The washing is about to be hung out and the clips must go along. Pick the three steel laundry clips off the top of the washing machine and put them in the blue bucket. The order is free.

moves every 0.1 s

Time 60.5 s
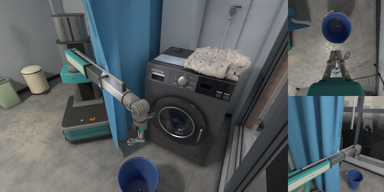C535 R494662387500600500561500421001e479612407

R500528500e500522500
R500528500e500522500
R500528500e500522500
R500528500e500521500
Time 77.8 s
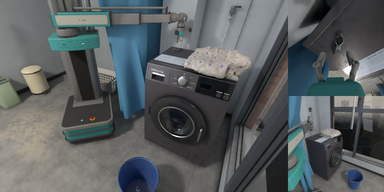C535 R574591579500600500534500406052e549543577

R500500500
hold
hold
hold
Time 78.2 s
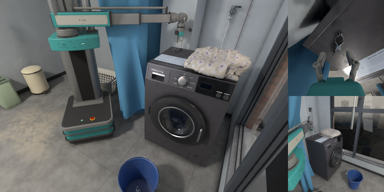C535 R574591579500600500534500406052e549543577

R500500498500504500500
R501500496500508500500
R501500495500510500500
R501500496500510500500
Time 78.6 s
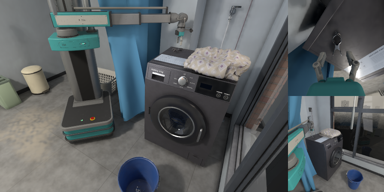C535 R574591578500600500525500403052e549543576

R501500497500507500500
R501500498500504500500
hold
hold
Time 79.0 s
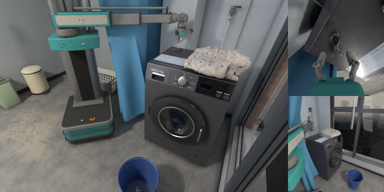C535 R574591577500600500517500401052e550543575

hold
hold
hold
R500503500e500503501
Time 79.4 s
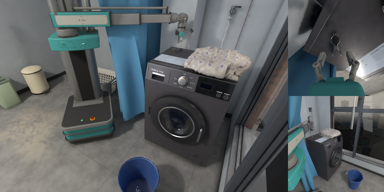C535 R574591577500600500517500402052e550543575

R500510500e500511501
R500519500e500517501
R500524500e500522500
R500524500e500522500
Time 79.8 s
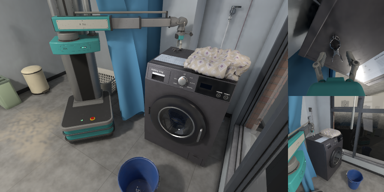C535 R574598577500600500517500402052e550550575

R500520500e500520500
R500512500e500512501
hold
hold
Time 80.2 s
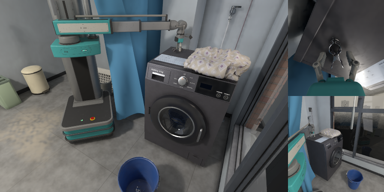C535 R574604577500600500517500402052e550555575

hold
hold
hold
hold
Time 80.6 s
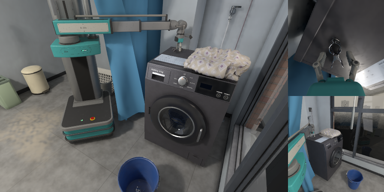C535 R574604577500600500517500402052e550555575

hold
hold
hold
hold
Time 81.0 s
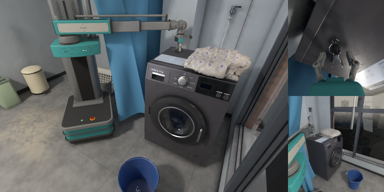C535 R574604577500600500517500402052e550555575

R500500500500500500464
hold
hold
hold
